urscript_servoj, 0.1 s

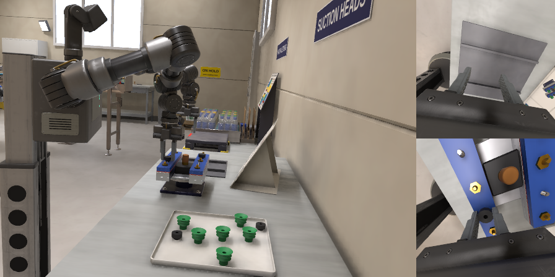R joints 115 7 -115 121 -59 10 -47, 409 -68 131, 1 0 -100, 93 -36 1, 29. L joints 118 45 -124 98 -75 18 35, 529 391 166, 0 0 -100, 97 -25 0, 61. Torso joints 699. Base. Camera 328 -1397 450, 17 97 -18, 98 -16 7
servoj([2.0127, 0.1180, -2.0120, 2.1181, -1.0281, 0.1805, -0.8214]) # right
rq_move(188) # right
servoj([2.0630, 0.7941, -2.1578, 1.7059, -1.3081, 0.3081, 0.6027]) # left
rq_move(114) # left
set_torso([0.699])
set_base([0.000, 0.000, 0.0000])

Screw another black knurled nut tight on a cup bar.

servoj([1.9937, 0.1245, -1.9903, 2.1155, -1.0579, 0.1787, -0.2764]) # right
rq_move(255) # right
servoj([2.0620, 0.7943, -2.1575, 1.7080, -1.3071, 0.3064, 0.6048]) # left
set_torso([0.700])
set_base([0.000, 0.000, -0.0003])
